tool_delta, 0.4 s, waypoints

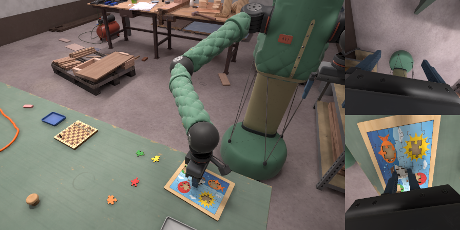R 86 617 401, 0 100 0, -48 0 -88, 27. L 525 402 578, 0 100 0, -89 0 45, 110. Camera 637, 0 63 77, 100 0 0

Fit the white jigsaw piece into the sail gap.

R500500502500500500515 L500500500500500500500
